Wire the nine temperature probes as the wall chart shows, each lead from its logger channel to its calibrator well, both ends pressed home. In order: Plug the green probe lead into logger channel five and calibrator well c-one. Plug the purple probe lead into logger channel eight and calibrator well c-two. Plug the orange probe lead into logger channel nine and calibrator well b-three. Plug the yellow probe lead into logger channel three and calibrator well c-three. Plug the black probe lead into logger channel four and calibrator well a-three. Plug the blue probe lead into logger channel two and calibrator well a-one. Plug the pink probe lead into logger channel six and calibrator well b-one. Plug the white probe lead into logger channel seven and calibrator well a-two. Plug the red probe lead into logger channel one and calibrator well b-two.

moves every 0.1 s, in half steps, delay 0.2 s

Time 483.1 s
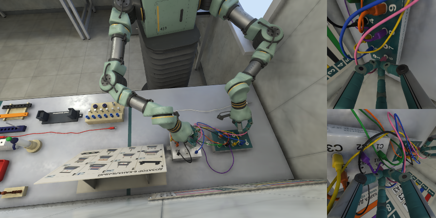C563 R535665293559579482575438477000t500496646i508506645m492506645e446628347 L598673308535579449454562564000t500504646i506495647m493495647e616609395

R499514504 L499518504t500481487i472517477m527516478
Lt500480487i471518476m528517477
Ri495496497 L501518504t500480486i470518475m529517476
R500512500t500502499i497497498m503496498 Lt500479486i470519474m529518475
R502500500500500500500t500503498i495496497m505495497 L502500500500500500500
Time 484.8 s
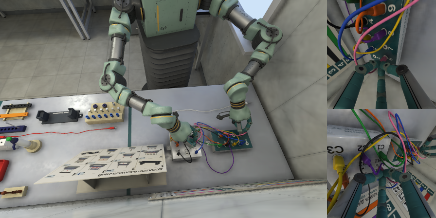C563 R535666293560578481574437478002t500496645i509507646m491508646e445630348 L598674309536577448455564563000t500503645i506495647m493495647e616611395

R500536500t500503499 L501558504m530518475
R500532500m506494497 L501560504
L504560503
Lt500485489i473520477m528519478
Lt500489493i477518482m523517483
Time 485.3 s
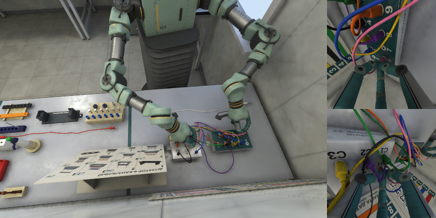C563 R534669293560577481574437478002t500497645i508508646m491509646e446632348 L598674309537575446456566561000t500500644i506492648m492492647e616613395

Lt500493496i482515488m518514488
Lt500497498i488513492m513512492
Lt500500499i491511495m510510495
Lt500500499i490510495m510510495
R502516500t500499499i497495497m504494497 L504528501508500503500t500503500i492508495m509509495
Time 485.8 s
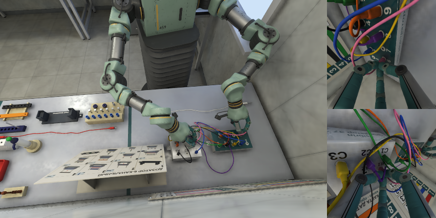C563 R534669293561577480574436478002t500498645i508508646m491510646e446632349 L598675309537575445456566560000t500500644i506491648m491490648e616613395

R500500502500500502500t500490501i503498499m498497499 L502496502502500502500t500511502i501503497m501504497
R497486504t500482502i509502500m492501500 L501478504t500519503i509499498m494500498
R495474503t500482502i511503501m490502501 L497468508500500500500t500518503i511497499m491499499
R490452508t500485501i511504501m490503501 L493454515505506497500t500512501i513497500m489498500e504466499
R484432511t500490500i506503501m495502501 L492448521513514494500i507499500m494499500
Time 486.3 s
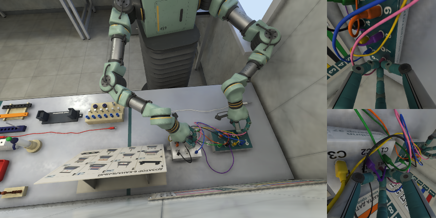C563 R534669293560578480574437478008t500489646i510508645m490508645e444632348 L598675309537575446456566561008t500510646i508491646m490491647e617613396

R474422524502496513500t500494500i502501500m498500500 L494446521524524490500
R463422536503492531500 L497456518533532487500
R450438552505488552500t500499500i499500500 L499462518540538482500
R440458567507486564500t500503500 L500464522544544481500
R434484578508484572500t500504500 L503466529548548480500
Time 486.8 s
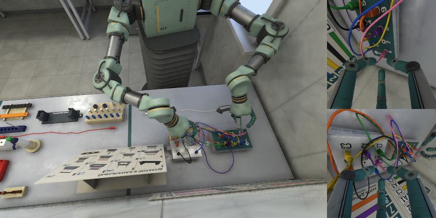C563 R531658295557580481577440479031t500474647i520511647m481511647e441622346 L597666312535579449465561571028t500522647i519489646m481489646e618603397

R431502583507484574500t500504500 L504468535550550478500
R432518586507484574500 L505476539550550478500
R433530584507484574500 L507482542550550478500
R433540580509484577500 L511492542550550478500
R436546578509482577500 L513498541550550478500
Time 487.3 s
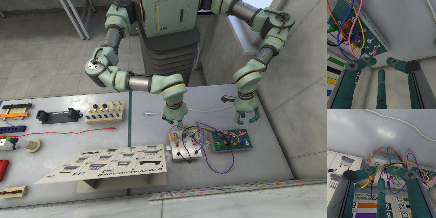C563 R514653313508599490599491488028t500477647i519511647m481511646e444602343 L598659319534589469506531595028t500522647i519489646m481489646e617595395

R438552577509482577500 L513504543548550478500
R440558575507484574500 L513506541548548478500
R441564569506486568500 L513510543548548478500
R440566563506488560500 L513512541550548478500
R445566549505490543500 L509514540550550478500
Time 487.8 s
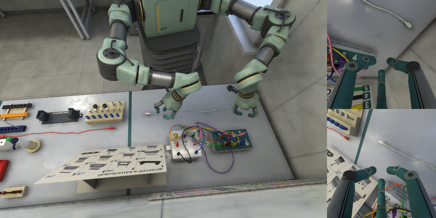C563 R500662328458591493591542500028t500478647i519511647m481511646e459593343 L600659327540591488542494591028t500522647i519489646m481489646e614592393

R452564540e514552498 L509516540551550476500
R463554526503498509500e490552496 L509516540549550476500
R473540516e482544499 L509518540548550478500
R485524507 L511520542548548478500
L515522545548548478500
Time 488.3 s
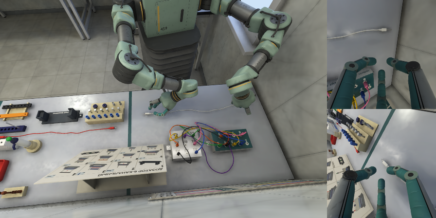C563 R487678340430571492570571509028t500478647i519511647m481511646e467600344 L604662338555583505568451554028t500522647i519489646m481489646e610593390

L520540558540538482500
L529554570524524490500
L533560569
L531562556502502498500
L524550535
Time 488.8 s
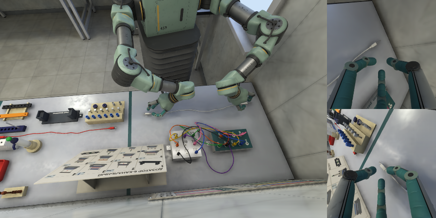C563 R485681341429570492570571509028t500478647i519511647m481511646e466603343 L609670349569571510571430511028t500522647i519489646m481489646e611598391

L517538519
L509522508
hold
hold
R498498502
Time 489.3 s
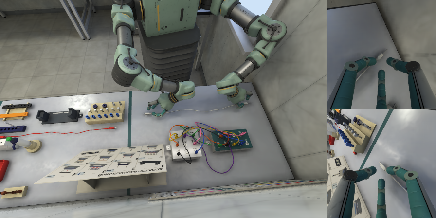C563 R485681341429570492570571509028t500478647i519511647m481511646e466603343 L614681357570571510570429510028t500522647i519489646m481489646e616605395

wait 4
R496498501 L498496502
hold
hold
hold
L506502501500496500500
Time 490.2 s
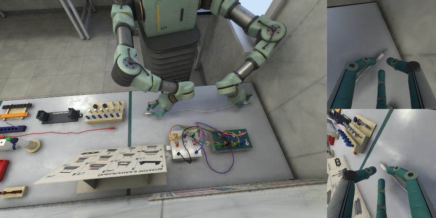C563 R485681341429570492570571509028t500478647i519511647m481511646e466603343 L614681357570571510570429510028t500522647i519489646m481489646e616605395

R498498500 L516508503500490500500
R490506498498502500500 L524516504500482500500
R478518496498506500500 L530522505498480500500
R470528497498508500500 L528524505498484500500
R468532497 L526524504500490500500
R474530498498504498500 L517522505
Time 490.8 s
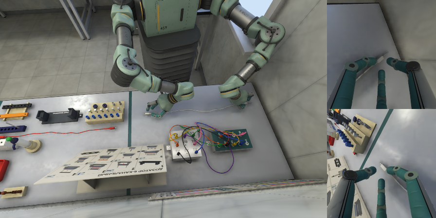C563 R483683340429570492570571508028t500478647i519511647m481511646e465604343 L618684357569571516569430516028t500522647i519489646m481489646e616607395

R480526501 L513518506500498500500
R488518500 L507514505
R491512503t500503500i497498500m502499500 L504508503t500497500i497502500m503501500
R496508501t500506498i494497498m507497498 L502508502t500497499i497501499m504501499
Rt500512495i486493493m515493493 L502508502t500491496i490505496m511505495
